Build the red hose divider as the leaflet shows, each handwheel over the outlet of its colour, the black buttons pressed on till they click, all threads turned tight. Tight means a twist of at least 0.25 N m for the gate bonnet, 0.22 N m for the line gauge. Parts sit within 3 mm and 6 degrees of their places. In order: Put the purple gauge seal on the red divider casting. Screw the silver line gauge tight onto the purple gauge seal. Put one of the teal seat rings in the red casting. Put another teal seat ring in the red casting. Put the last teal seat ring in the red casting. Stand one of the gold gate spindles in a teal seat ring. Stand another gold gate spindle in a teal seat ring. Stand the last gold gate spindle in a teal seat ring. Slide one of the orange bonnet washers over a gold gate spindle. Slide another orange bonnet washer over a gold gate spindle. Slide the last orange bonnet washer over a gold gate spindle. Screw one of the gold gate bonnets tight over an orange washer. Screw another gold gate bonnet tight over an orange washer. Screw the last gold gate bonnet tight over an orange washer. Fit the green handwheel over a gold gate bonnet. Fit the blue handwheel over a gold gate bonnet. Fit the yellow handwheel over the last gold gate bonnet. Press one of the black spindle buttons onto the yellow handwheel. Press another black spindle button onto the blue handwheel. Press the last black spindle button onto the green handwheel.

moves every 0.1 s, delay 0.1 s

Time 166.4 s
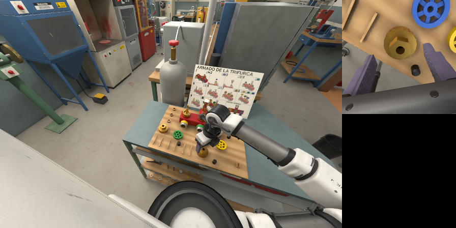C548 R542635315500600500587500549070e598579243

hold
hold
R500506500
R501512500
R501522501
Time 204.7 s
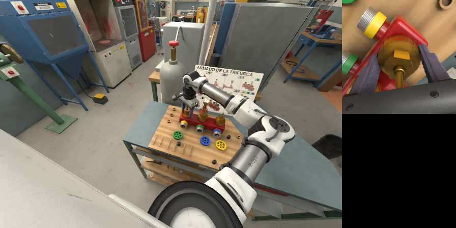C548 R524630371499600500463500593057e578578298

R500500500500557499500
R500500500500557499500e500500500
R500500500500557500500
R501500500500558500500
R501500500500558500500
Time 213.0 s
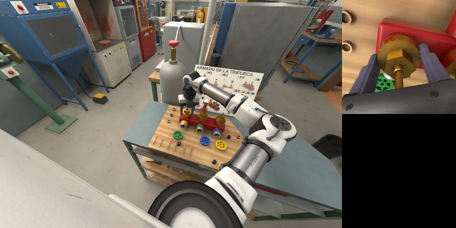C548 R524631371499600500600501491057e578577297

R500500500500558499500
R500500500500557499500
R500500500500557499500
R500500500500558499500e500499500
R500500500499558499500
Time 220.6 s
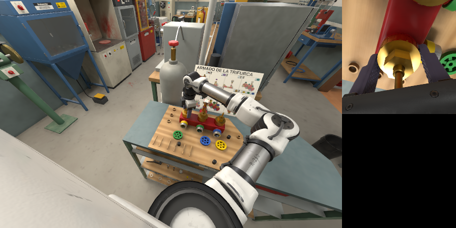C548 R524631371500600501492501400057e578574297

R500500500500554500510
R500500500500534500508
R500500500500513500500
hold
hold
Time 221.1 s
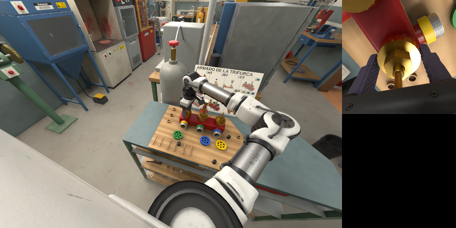C548 R524631371500600500444500417065e578574297

R500500500500500500500
R500500500500497500500
R500500500500478500500
R500500500499457500500
R500500500499446500500
R500500500500444500500
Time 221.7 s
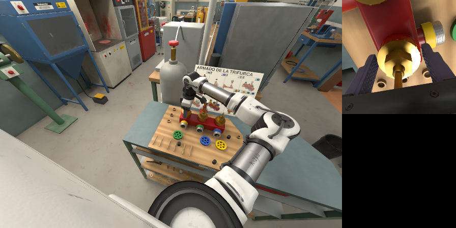C548 R524631371500600500492500400065e578574298

R500500500500443500500
R500500500500443500500e501505499
R500500500500444501500
R500500500499444501500
R500500500500444500500
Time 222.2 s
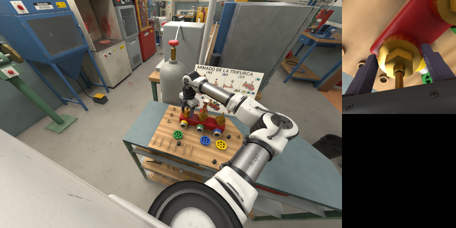C548 R524631371500600500574500433065e578576297

R500500500500444500500
R500500500500444500500
R500500500500444500500
R500500500500443500500e501505499
R500500500500447500500
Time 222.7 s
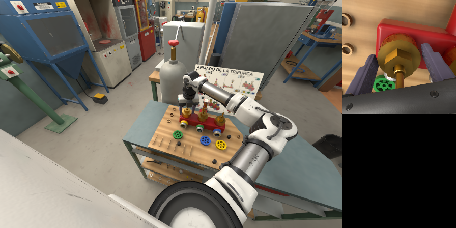C548 R524631371500600500596500527065e578577297

R500500500500466500500
hold
hold
R500500500500500500483
hold
hold
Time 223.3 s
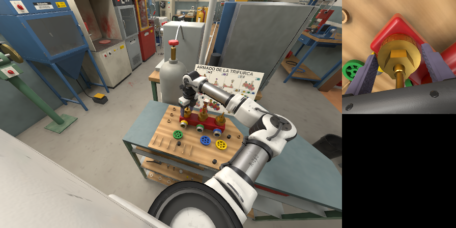C548 R524630371500600500578500563065e578577297

hold
hold
hold
R500500500500504500500
R500500500500523500500
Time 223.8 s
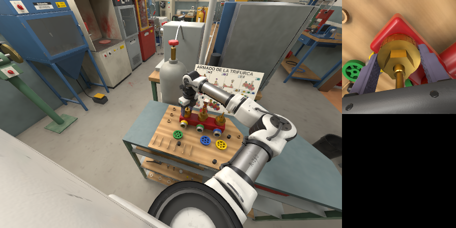C548 R524630371500600500579500561056e578577297

R500500500500543500500
R500500500500554500500
R500500500500556500500e501500499
R500500500500556500500
R500500500500556500500
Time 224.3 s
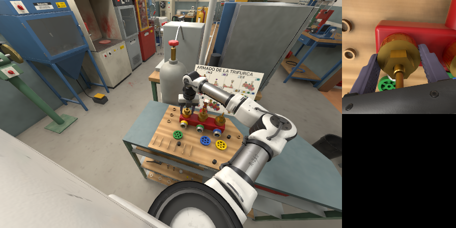C548 R524632371500600500597500477056e578577297

R500500500500557500500
R500500500500557500500
R500500500500556499500
R500500500500556499500e500500500
R500500500500558499500
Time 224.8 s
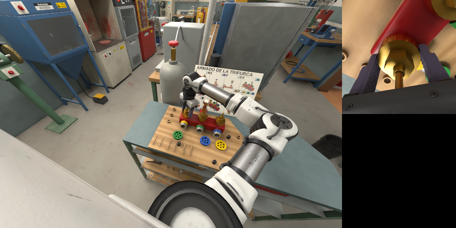C548 R524632371500600500533500406058e578576297

R500501500500559500500
R499500500500558500500
R500500500500555500500
R500500500500536500500
R500500500500515500500
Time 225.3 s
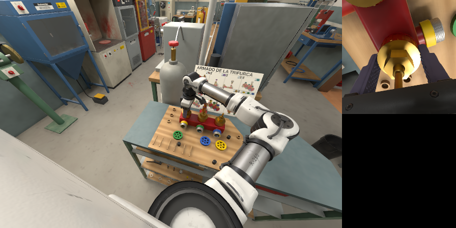C548 R524632371500600500447500415057e578575297

hold
hold
R500500500500502500510
R500500500500502500508
hold
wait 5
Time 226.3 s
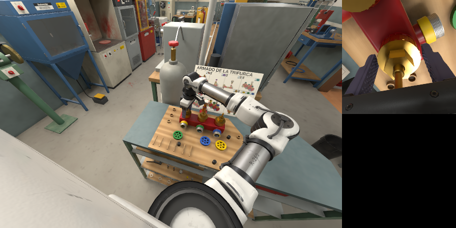C548 R524632371500600500445500416065e578574297

R500499500500501500500
R500492500
R500481499500500500504
R498466496500496500500
R496456492500492500500
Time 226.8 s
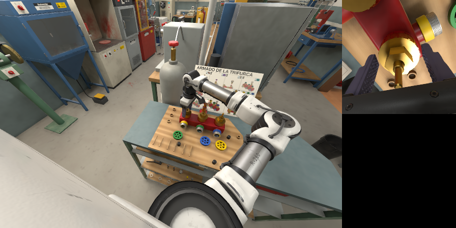C548 R524624370500600500446500416065e578571297

R493458487500487500500
R491469483500484500500
R490484481500482500500
R490495480499481500500e504503495
R490505480499480500500
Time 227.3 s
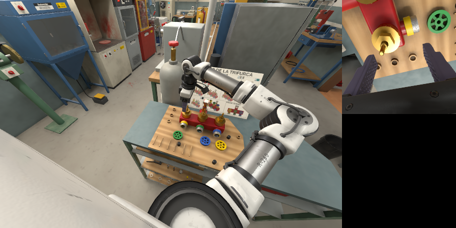C548 R520611362500600501469501405069e579565294

R489512480500480500500
R489521480500480500500
R489530479499481500500
R489536479499481501500
R489538479500480501500
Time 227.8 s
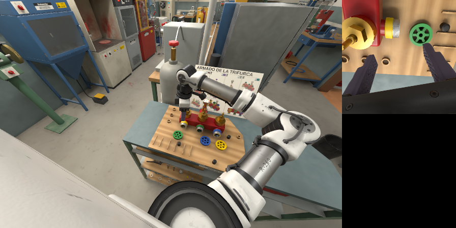C548 R515620352500600500504500400069e582572291

R490539480500480500500
R491539481500482500500e503522497
R492532485500487500500e503521498
R495522490500491500500
R497511496
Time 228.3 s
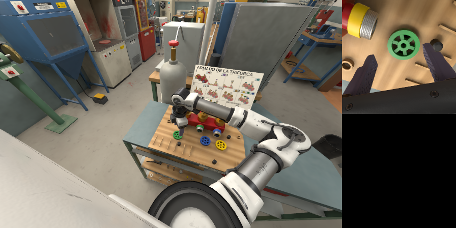C548 R510639342500600500534500406069e584582290

hold
R500500500
hold
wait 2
R501507500
R502515500
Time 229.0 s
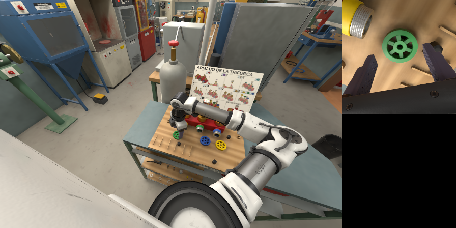C548 R510641342500600500536500407069e584582290

R502519500
R501518500
R500511500
hold
hold
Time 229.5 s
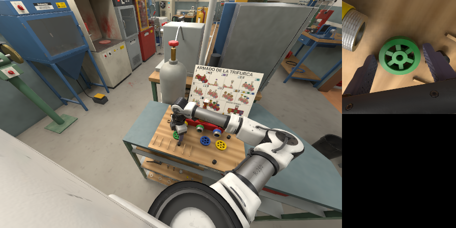C548 R510649342500600500536500407069e584586289

R500500500500500500482
hold
hold
hold
hold
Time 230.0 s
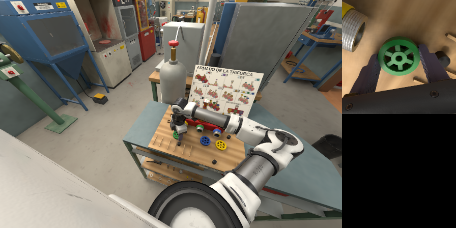C548 R510649342500600500536500407056e584586289

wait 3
R501492501500499500500
R502482502500497500500
R508468505500491500500
R515458508500483500500
R524455513500472500500
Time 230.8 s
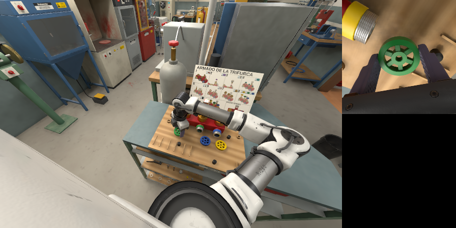C548 R514637344500600500548500412056e585579288

R531458517499463500500e505484490
R536461520499458500500e506490489
R538463521500455500500e503491493
R539465521500453500500e502483493
R539469521500453500500e500476494
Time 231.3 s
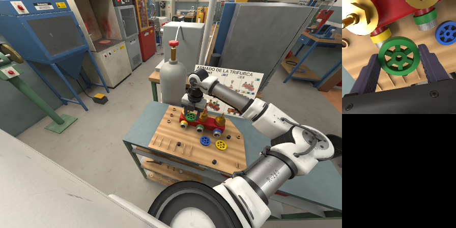C548 R534614355500600500597500477056e587572283

R539478521500454500500e500483495
R536488520500457500500e500497499
R528496515500467500500e500502501
R518499510500478500500e500496499
R508500504501489499500e500494498
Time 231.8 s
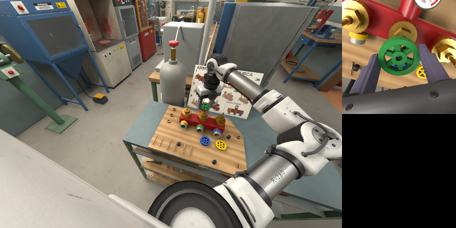C548 R547610362499600499595501532056e587568282

hold
R500500500500499500500
hold
hold
R499503500
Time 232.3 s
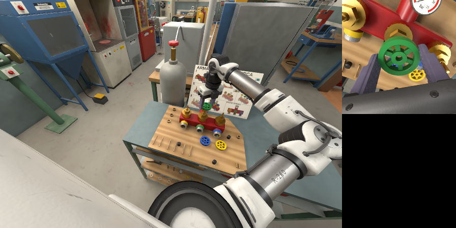C548 R548610363500600500593500536056e587567282

R499507500
R499509501
R500509501
R500511500
R500514499
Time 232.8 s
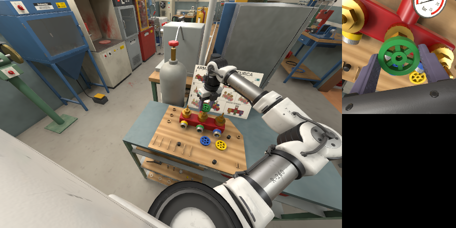C548 R548615363500600500593500536056e587569282

R500514500
R500512500500500500510
R500507500
R500503500
R500501500
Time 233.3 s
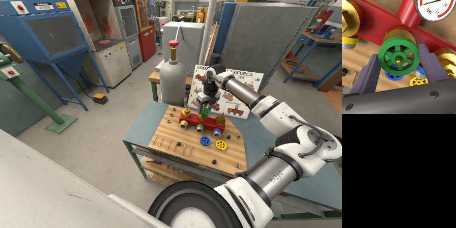C548 R548619363500600500593500536065e588571282

hold
hold
hold
hold
R500492500
R500485498500499500503
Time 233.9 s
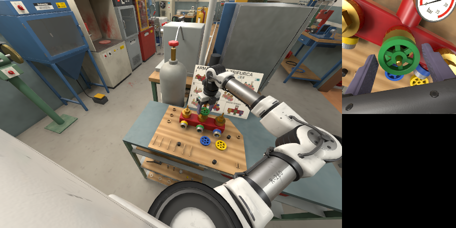C548 R548618363500600500593500536066e588571282

R500484488500493500500
R501488478500488500500
R502495471500484500500
R501502468500482500500
R500512467500481501500
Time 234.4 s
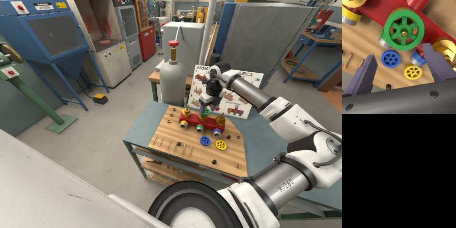C548 R548614350500600500581500558069e591570273

R500521466499481501500
R501532466499481500500
R501538467500482500500
R500542472500484500500
R500540478500488500500
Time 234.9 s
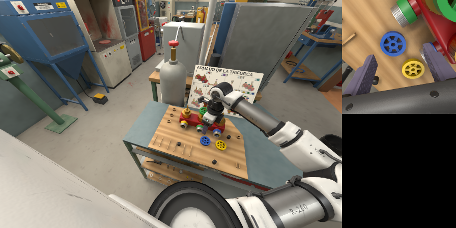C548 R549631335500600500561500579069e596580258

R500533488500493500500e502522487
R500523495
R499512499
R500504500
hold
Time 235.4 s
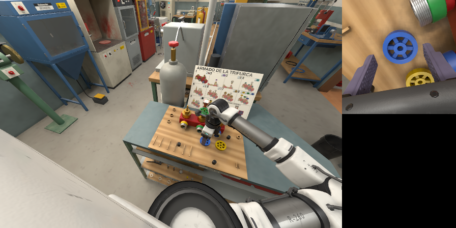C548 R549642332500600500556500583069e597587254

hold
hold
R500507501
R501515502
R501520501
R500518500
